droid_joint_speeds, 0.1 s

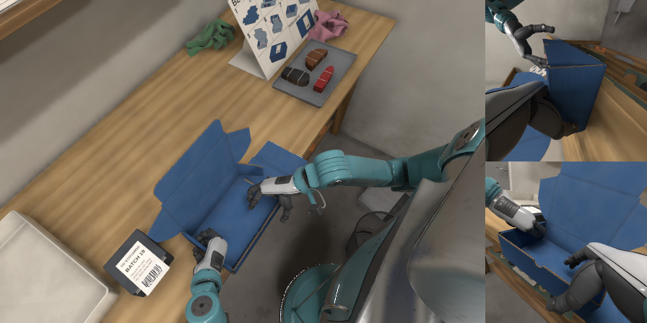R joints 13 20 -35 136 15 -82 46, 371 -42 905, -3 40 -92, 98 17 4, 78, tips 15 3 124, 21 95 127, 4 96 125. L joints 83 54 -115 124 -11 -31 30, 469 127 892, 74 0 -68, -6 100 -7, 11, tips 15 -29 125, 21 -54 126, 4 -55 125. Torso joints 315. Base. Camera 229 172 1628, 35 -36 -87, -81 -58 -8

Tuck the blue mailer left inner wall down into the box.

[0.25, 0.37, 0.42, 0.07, 0.95, 0.11, -0.52, 0.23, 0.000, 0.017, 0.000, 0.000, 0.000, 0.000, 0.000, -0.014, 0.000, 0.63, 0.01, -0.24, 0.17, 0.80, 0.08, -0.23, 0.63, 0.000, 0.045, 0.000, 0.000, -0.070, 0.000, 0.000, -0.059, 0.000, 0.000, 0.000, 0.000, 0.00]
